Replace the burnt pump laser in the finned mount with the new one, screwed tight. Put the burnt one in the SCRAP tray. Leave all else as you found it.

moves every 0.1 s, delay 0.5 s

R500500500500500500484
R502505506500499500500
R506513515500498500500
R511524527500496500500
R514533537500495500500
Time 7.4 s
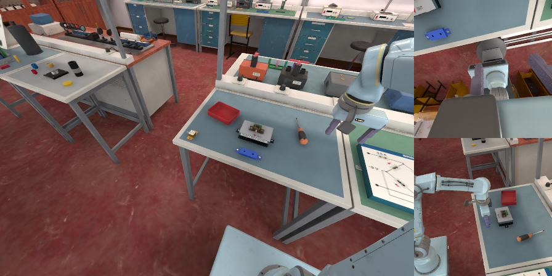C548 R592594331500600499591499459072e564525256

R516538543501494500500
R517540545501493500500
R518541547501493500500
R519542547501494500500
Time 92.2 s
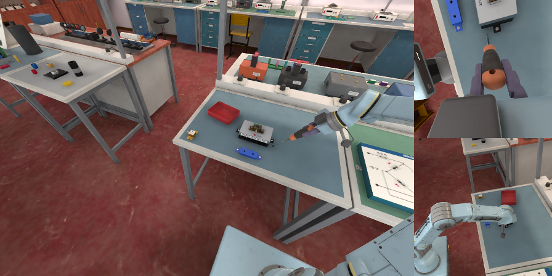C548 R595623356452585522542501591030e607545272

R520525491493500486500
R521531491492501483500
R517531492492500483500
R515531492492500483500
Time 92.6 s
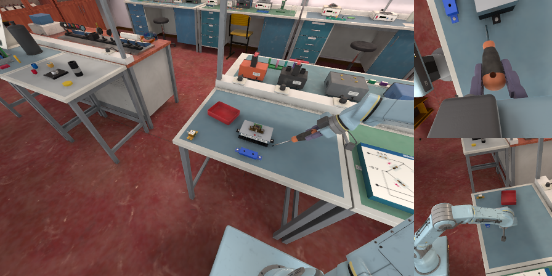C548 R602629353459589519542500591030e608546272

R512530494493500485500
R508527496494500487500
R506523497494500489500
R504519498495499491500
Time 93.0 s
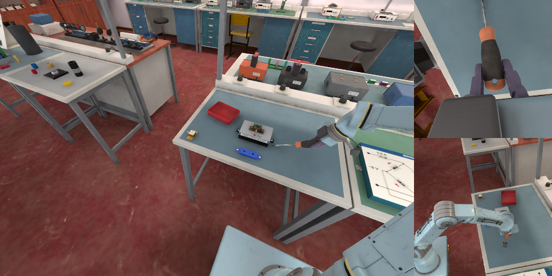C548 R610641349479597509542500591031e605546277

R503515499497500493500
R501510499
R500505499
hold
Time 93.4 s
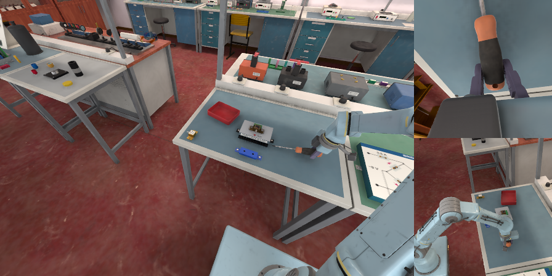C548 R613652347495600502542501591031e601548285

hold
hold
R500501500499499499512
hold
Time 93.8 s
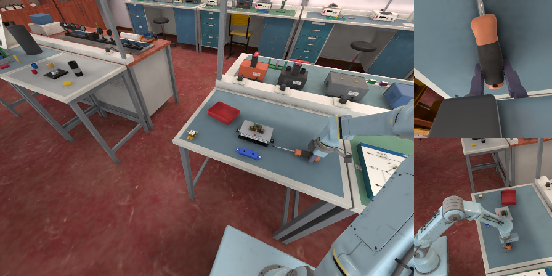C548 R614655347499600501543500590030e600549288

hold
hold
R500498498
R498494496
R498489496
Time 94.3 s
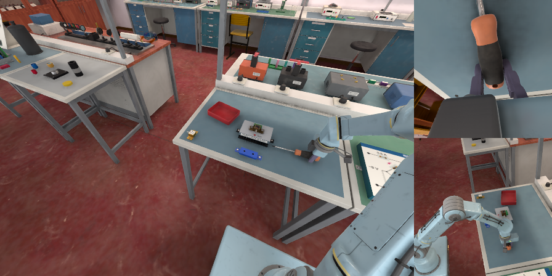C548 R614656347499600500542500591036e600550288

R499484499
R500483500
R500488500
R500494500
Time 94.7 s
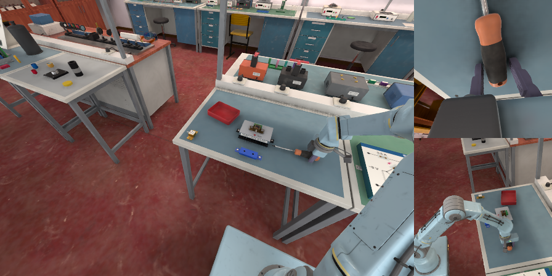C549 R614655347500600500542500591042e599549287

hold
hold
hold
R500489500500500500475
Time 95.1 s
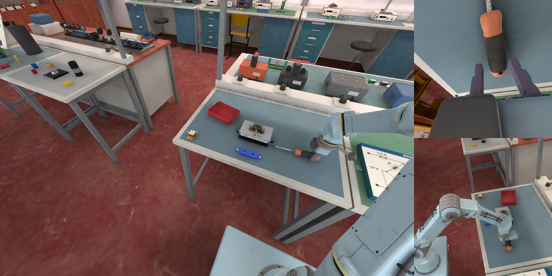C548 R613648346500600500542500591042e597546284

R500478500
R498474501
R494477504
R484486511
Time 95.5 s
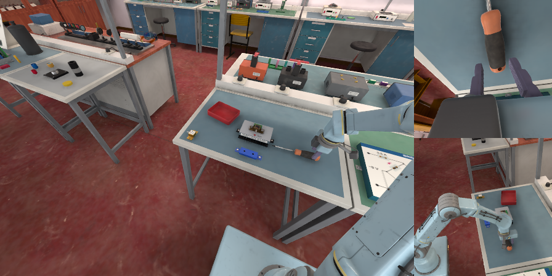C549 R613648346500600500542500591042e597545284

R474494519
R464499527
R457500531
R452500534
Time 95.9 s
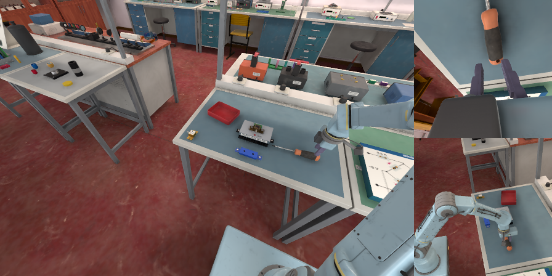C548 R612638347500600500542500591017e594542281

R452500534
R453500534
R456500532
R461500528500500501500
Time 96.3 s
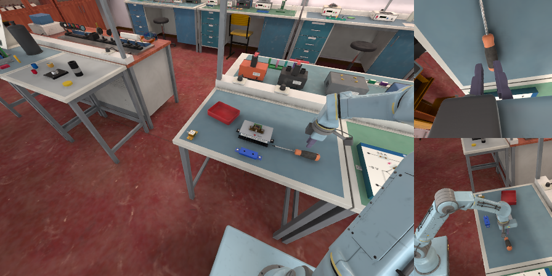C548 R600636356500600500542500591017e588543288

R469501522
R480507515
R487513509
R495514504
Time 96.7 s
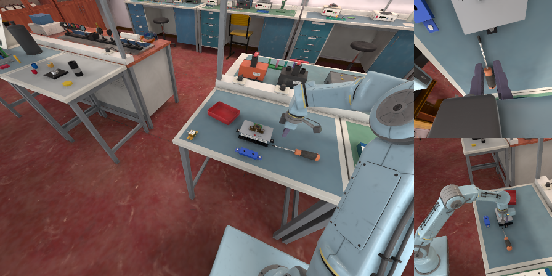C548 R579636371500600500542500591017e579548299

R499511501
R501506500
hold
R500500500
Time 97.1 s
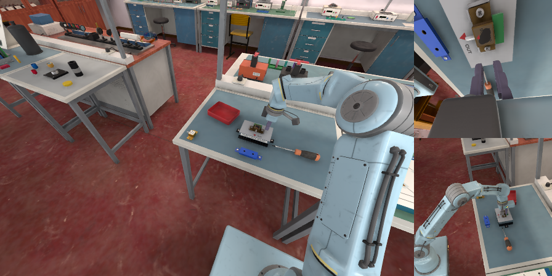C549 R567638379500600500542501591017e575553306

hold
hold
hold
hold
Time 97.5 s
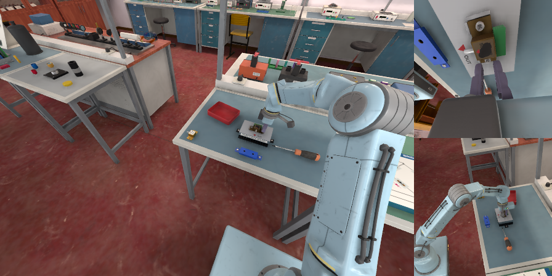C548 R566642380500600500542500591017e575554307

R500503501
R499506502
R500505503
R501502503
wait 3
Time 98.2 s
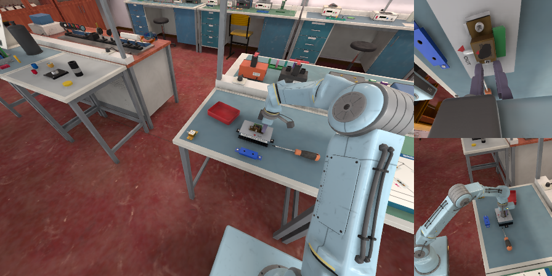C549 R566643380499600500542500591017e575555308

R500500500500500499489
hold
R499500500500500500500
hold
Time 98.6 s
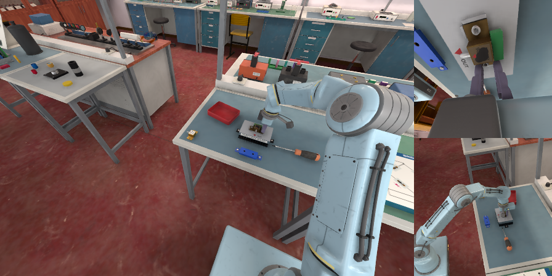C548 R566644381500600500542500591017e575556309

hold
hold
hold
hold
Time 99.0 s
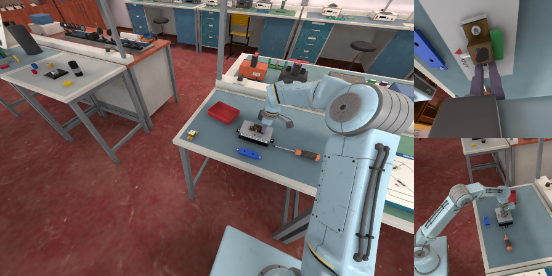C549 R566644381500600500542500591009e575556309

R500500500500493500500e506501500
R500499500500486500500
R500498500500484500500
R500498500500485500500
R500498500500490501500
hold
R500498499500499500500
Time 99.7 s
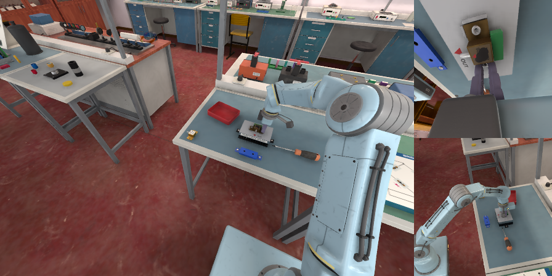C549 R566644381500600500536500593009e577556309

hold
R500499500500501500500
R500495500500506500500
R499491499500511500500
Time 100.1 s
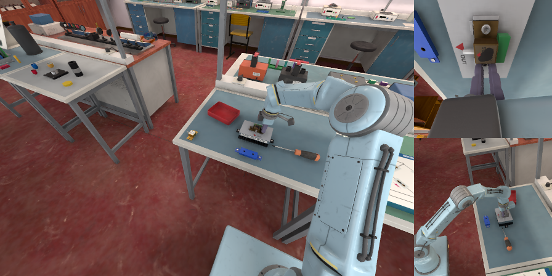C549 R566644381500600500519500598009e578557309

R499487499500513500500
R498486497500512500500
R494488489500510500500
R489492478499507500500
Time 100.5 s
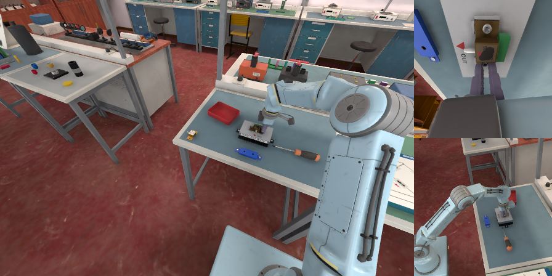C549 R566642381500600500522500597009e577556308

R482496464
R477498454
R477499454
R481502461500500500500
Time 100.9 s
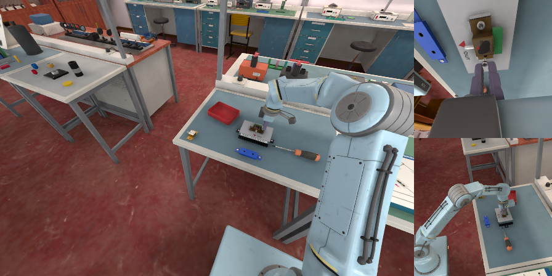C549 R565637379500600500539500592009e575552305

R487508473
R492515483
R496522493
R499524498
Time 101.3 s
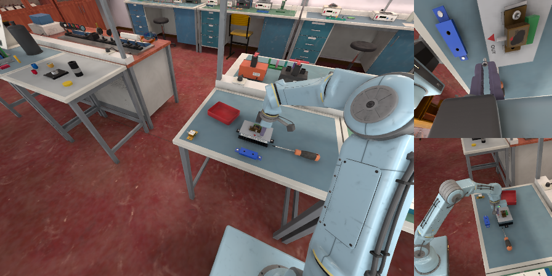C548 R558636364500600500542500591009e571542293

R501520500
R500514500
R500507500
hold
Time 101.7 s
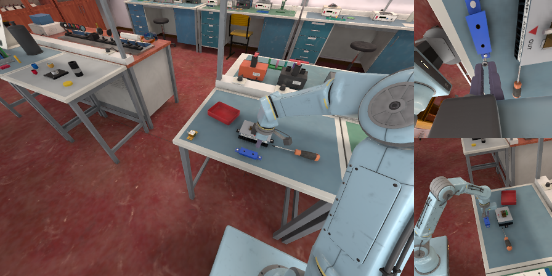C548 R552640353500600500542500591009e569540291

hold
hold
hold
hold
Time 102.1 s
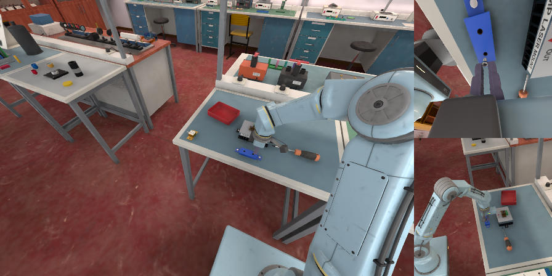C549 R552648353500600499542501591009e570542294

hold
R499501501
R498503502
R498504502
R500504501
R500504500
R500504500
R500504500
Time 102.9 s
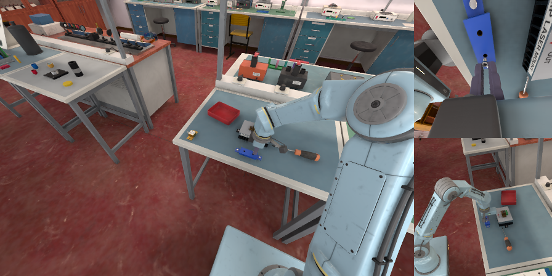C549 R552649353500600500542500591009e569543295

R501504500
R500505500
R500504500
R500503500
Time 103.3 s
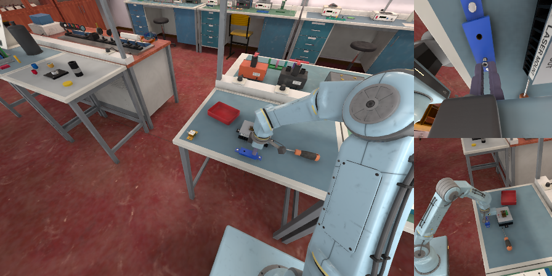C548 R552651353500600499542500591009e569543296

hold
R500500500
hold
hold
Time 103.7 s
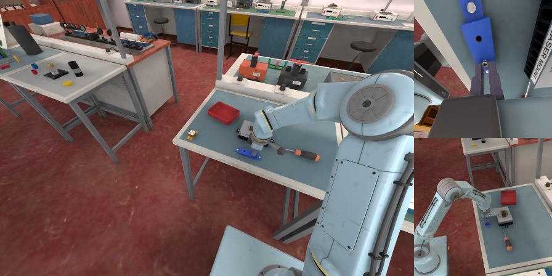C548 R552652353500600500542500591009e569544297

hold
hold
hold
R500500500500500500506
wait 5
R500494499
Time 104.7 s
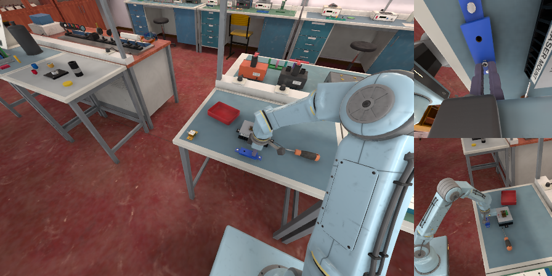C548 R552652353500600500542500591015e569544297

R500486499500500500503
R500475499500500500503
R499468500
R499470504
R500479510500500500500
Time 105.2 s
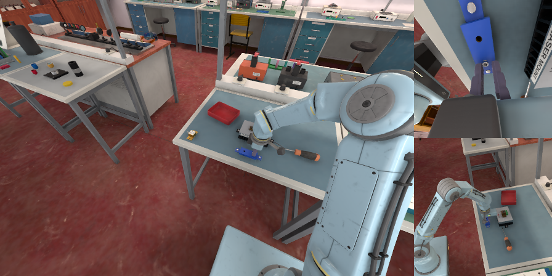C549 R552652353500600499542501591015e569544296

R501490524
R501496536
R502500546
R502500550
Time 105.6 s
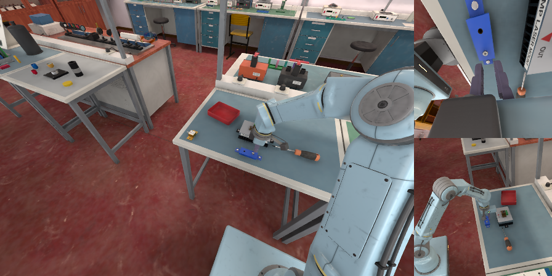C548 R552640353500600500542500591018e569539290

R502501545
R501502536
R501507524
R501513515
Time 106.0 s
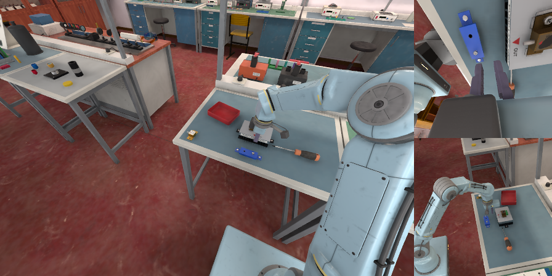C549 R552636365500600499542500591018e569545299

R500513506
R499510502
R500506500
hold
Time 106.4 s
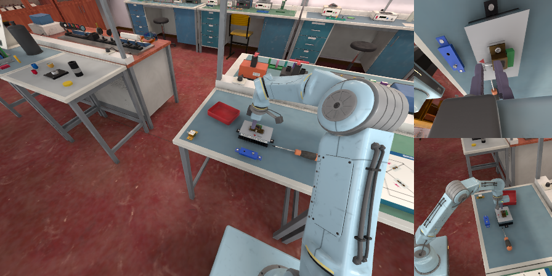C549 R553638384500600499542501591018e568556310

hold
hold
hold
hold
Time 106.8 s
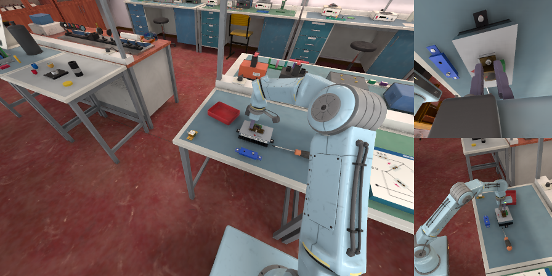C549 R553642386500600499542500591018e568558313

hold
R499503501
R499506502
R500505503
R501502503
R501501502
hold
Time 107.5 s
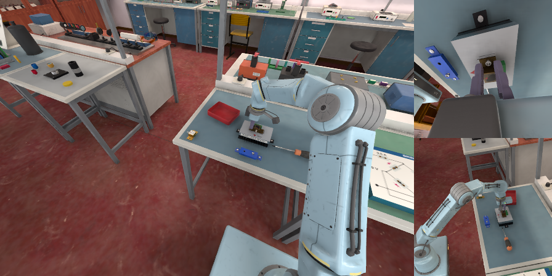C548 R553643386500600500542500591018e568559313

hold
hold
R500500500500500500488
hold
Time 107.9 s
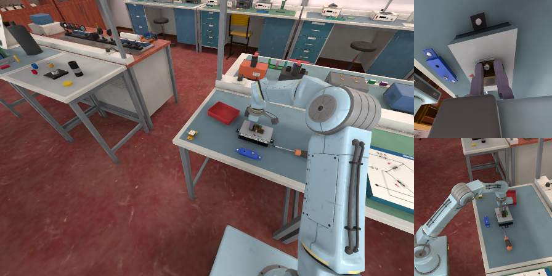C548 R553644387500600500542500591018e568560314

hold
hold
hold
hold
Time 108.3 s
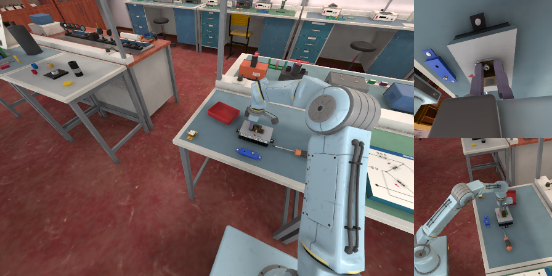C548 R553644387500600500542500591015e568560314

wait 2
R500499500500493500500
R500499499501487500500
R501498499501484500500
R500498499500485500500
R500499500500491500500
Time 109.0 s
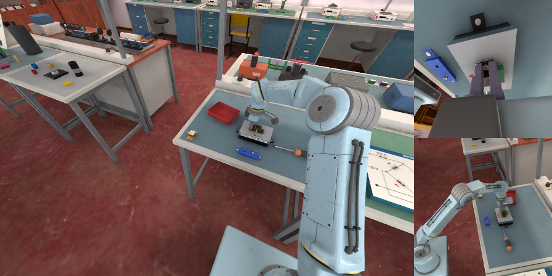C548 R553644387500600500542500591009e568560314

hold
hold
R500495500500506501500
R500490500500512501500
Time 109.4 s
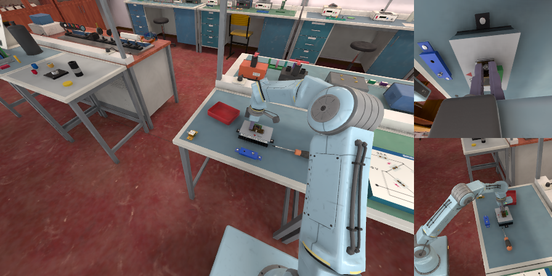C548 R553643387500600500524500597009e570560314

R499487500500514500500
R498486498499512500500
R496488489499509500500
R491492477500506499500
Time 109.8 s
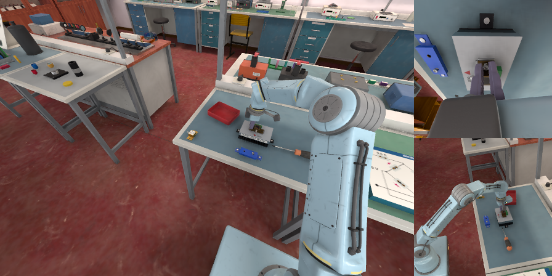C549 R553643387500600500520500598009e570559313

R485495463500503499500
R481498452
R481500451
R484502459
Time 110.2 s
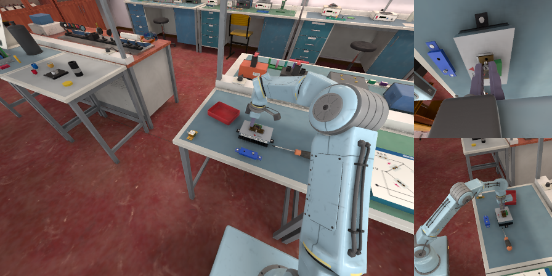C549 R552637385499600500539500592009e568556310

R489508472
R493515483
R497522493
R499525498
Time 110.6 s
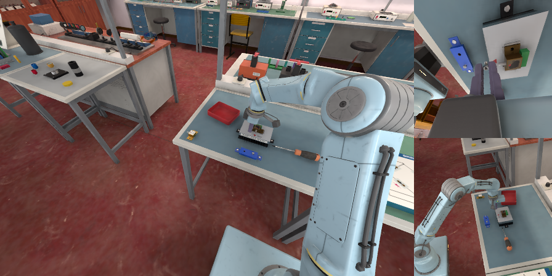C548 R545636367500600500542499591009e565544298

R500520500
R500513500
R500507500
hold
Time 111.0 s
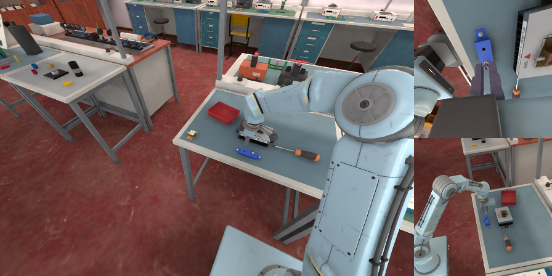C548 R542641358500600500542500591009e564542296

hold
hold
hold
hold
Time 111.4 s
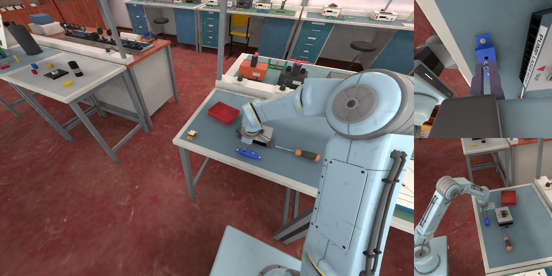C549 R541648358500600500541500591009e564545299

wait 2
R501502501500501500500
R501504502
R500504501
R500503500
R500504500
R500505500
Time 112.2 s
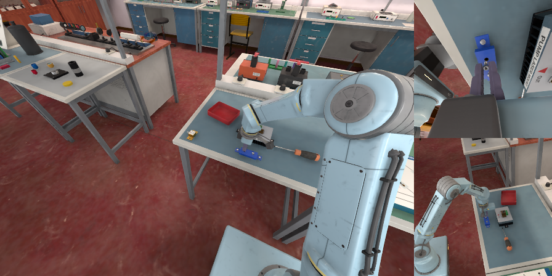C548 R542649358500600500542500591009e564545299

R500505500
R500504500
R500504500
R500503500
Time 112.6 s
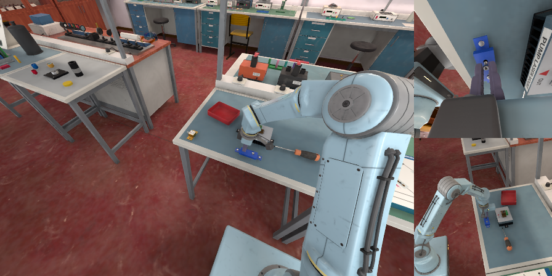C548 R542651358500600500542500591009e564546300

hold
R500500500
hold
hold
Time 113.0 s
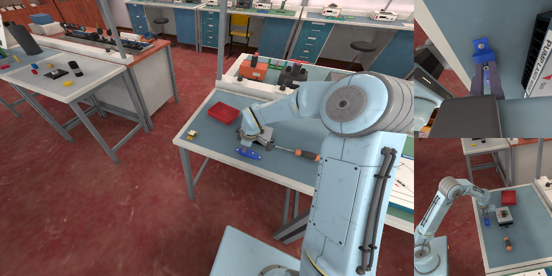C548 R542652358500600500542500591009e564547301

hold
hold
hold
R500500500500500500510
R500500500500500500505
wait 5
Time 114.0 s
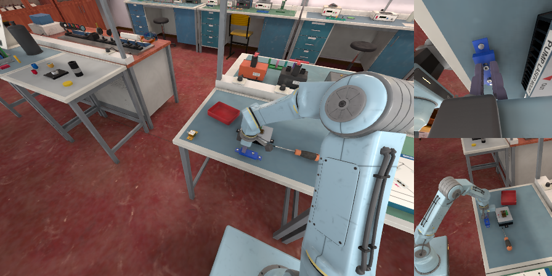C548 R542652358500600500542500591018e564547301

R499493499500500500524
R499483498
R500472499
R501467500
R502472503500504501500
R503481507501511502500
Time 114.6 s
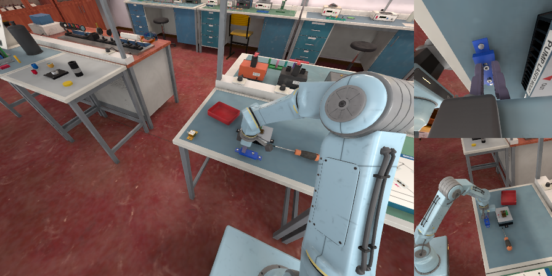C549 R542652358500600500542500591014e564546301

R506491515502523503500
R510497522503534504500
R513500528504542505500
R515500532506547505500
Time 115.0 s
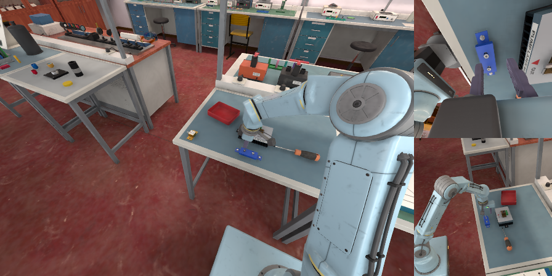C548 R542640358500600500543500590038e564541294

R515500533507548503500
R516500532507549502500
R515500529507544501500
R513500525506538500500
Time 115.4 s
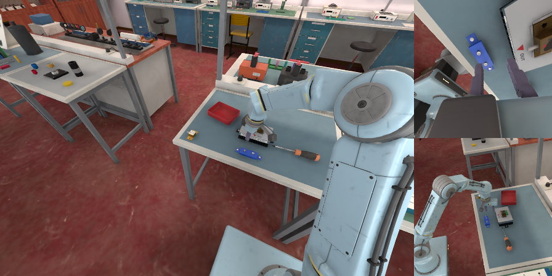C549 R545636366496600505575500566038e563542296

R510500518504529499500
R507500513503520499500
R504504507502512499500
R502507503
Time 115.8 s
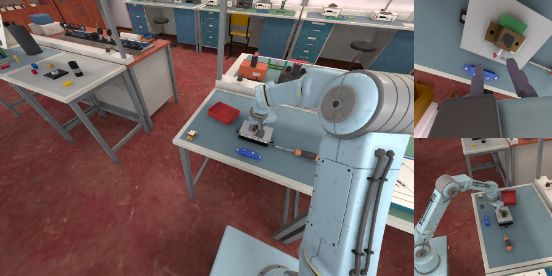C548 R552636380500598518600500499038e558545300

R501505501500502500500
R501502500
hold
hold
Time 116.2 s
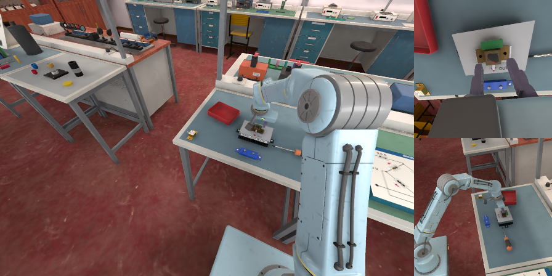C548 R556636387509597522592500461038e552548304

hold
hold
hold
R500508500
